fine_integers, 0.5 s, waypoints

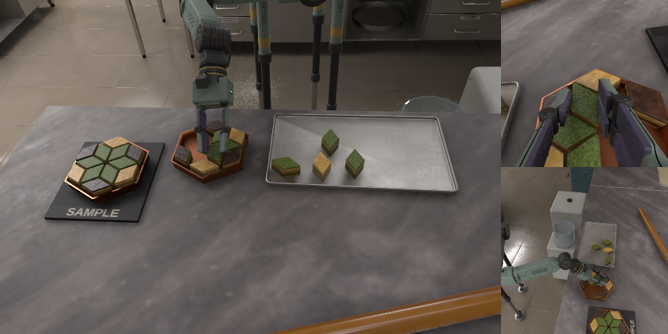R 817 -372 915, 77 -15 -62, -28 -95 -12, 33. Camera 1503 -343 1541, -69 5 -72, 15 99 -7
81665,-37234,91504,27728,-4839,13553,3294

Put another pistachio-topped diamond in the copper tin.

81625,-37181,91135,27724,-4830,13568,4309
